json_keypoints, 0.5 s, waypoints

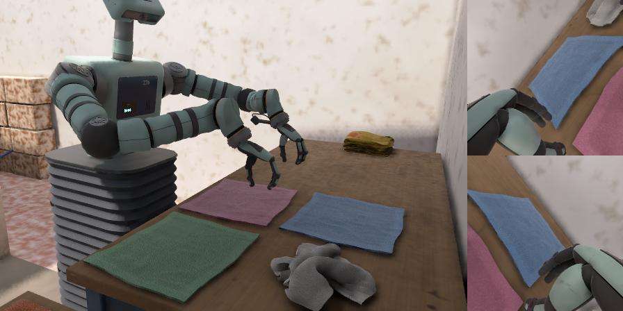R 609 -121 908, 2 0 -100, 98 19 2, 34, tips 13 16 104, 18 63 105, 3 62 106. L 600 136 910, 2 -1 -100, -99 15 -2, 34, tips 12 -16 105, 18 -63 106, 3 -63 106. Base. Camera 962 -966 1214, -44 86 -25, 89 46 1
{"right": {"points": [606.8, -121.7, 1028.3, 582.9, -126.4, 907.7, 635.8, -116.2, 908.9], "thumb": [12.7, 16.0, 104.5], "index": [18.3, 62.6, 105.1], "middle": [3.1, 62.4, 105.5]}, "left": {"points": [598.4, 137.3, 1029.6, 573.9, 140.2, 909.1, 627.0, 132.4, 910.1], "thumb": [12.4, -16.4, 104.7], "index": [17.8, -62.5, 105.7], "middle": [3.0, -62.6, 105.9]}, "base": [0.0, 0.0, 0.000]}

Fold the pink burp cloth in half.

{"right": {"points": [615.8, -128.1, 936.1, 592.1, -130.7, 815.5, 645.5, -124.4, 816.8], "thumb": [12.8, 15.7, 104.5], "index": [18.2, 62.7, 105.1]}, "left": {"points": [605.5, 130.2, 937.1, 581.6, 131.6, 816.5, 635.2, 128.3, 817.8], "thumb": [12.6, -16.1, 104.7], "index": [17.7, -62.1, 105.7], "middle": [3.0, -62.2, 105.8]}}
